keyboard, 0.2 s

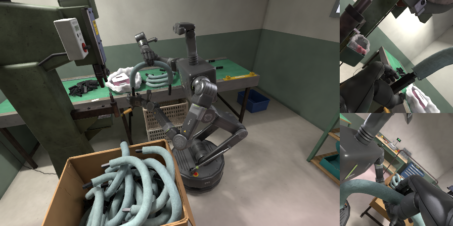R -152 356 1119, 12 94 -32, 33 -34 -88, 21, tips 16 28 124, 21 64 125, 4 64 125, -13 66 121, -28 90 109. L -306 553 1064, -30 3 96, 95 10 29, 40, tips 15 -21 124, 21 -75 125, 4 -76 126, -12 -77 121, -27 -79 109. Base. Camera 1494, -4 57 82, 100 7 0

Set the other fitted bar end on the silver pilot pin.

R> x15 L> a2 w4 z4
